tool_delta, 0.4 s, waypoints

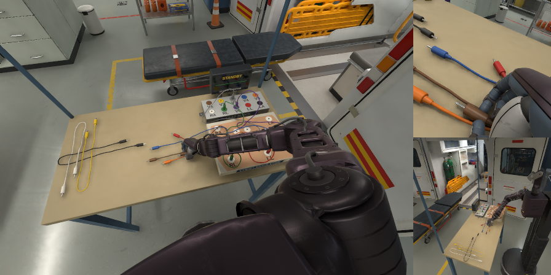R -96 645 331, -40 90 -18, -42 0 91, 3, tips 14 26 90, 16 49 91, 5 36 59, -8 34 53, -17 33 48. Base. Head -28 57. Camera 1495, 0 84 54, 100 0 0

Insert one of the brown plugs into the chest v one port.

R506506485500499500497t502514494i503487493m500500496r500500497l500500497 B500500500 E500500
